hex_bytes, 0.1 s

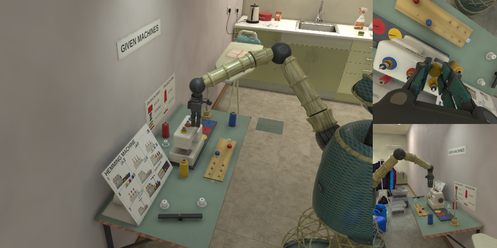R 70 912 1456, 0 100 0, -13 0 -99, 25. Base. Camera 1933, 1 54 84, 100 -2 0

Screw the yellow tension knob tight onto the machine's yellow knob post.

7138257D28087F7759FF4800800800
